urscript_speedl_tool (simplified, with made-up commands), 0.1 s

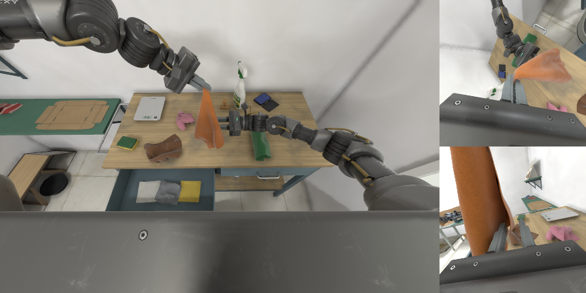R -32 500 420, -100 0 -1, -1 0 100, 27. L -45 315 416, 68 70 19, -65 71 -27, 2. Base. Head 0 59. Camera 1574, 0 86 52, 100 0 0

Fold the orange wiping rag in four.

right: speedl(in_tool([0.000, 0.000, 0.000, 0.00, 0.00, 0.00]), a=5)
right: rq_move(193)
left: speedl(in_tool([0.000, 0.000, 0.000, 0.00, 0.00, 0.00]), a=5)
left: rq_move(255)
set_base([0.000, 0.000, 0.00])
set_head([0.00, 0.00])
